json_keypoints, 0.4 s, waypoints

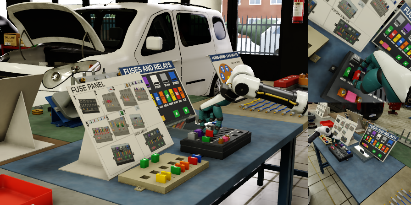R 512 -528 81, 0 0 -100, 87 -49 0, 14, tips 15 26 124, 15 65 125, 7 45 63, -10 42 56, -22 42 50. Base. Camera 590 918 457, 8 -98 -19, -100 -8 1
{"arm": {"points": [511.8, -528.2, 200.6, 497.8, -520.0, 80.5, 527.1, -536.3, 80.6], "thumb": [14.6, 26.1, 124.1], "index": [15.0, 64.7, 125.3], "middle": [7.0, 44.5, 62.7], "ring": [-10.1, 42.3, 55.9], "little": [-22.0, 41.9, 50.5]}, "base": [0.0, 0.0, 0.000]}

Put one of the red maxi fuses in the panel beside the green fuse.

{"arm": {"points": [513.3, -528.5, 189.3, 505.1, -523.4, 69.3, 522.5, -533.2, 69.4], "thumb": [16.1, 43.1, 119.3], "index": [17.3, 47.2, 119.3], "middle": [6.9, 44.5, 62.7], "ring": [-10.5, 41.7, 56.6], "little": [-21.6, 41.9, 50.3]}, "base": [0.1, 0.0, 0.000]}
